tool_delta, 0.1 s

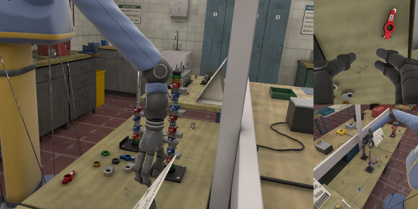R 9 496 848, -1 100 1, -51 0 -86, 42, tips 0 -33 177, 15 32 178, -15 31 177. Base. Camera 602, 2 28 96, 100 -6 0

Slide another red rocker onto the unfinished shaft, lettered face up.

R542541520499502490501t500500500i500500500m500500500 B500500500
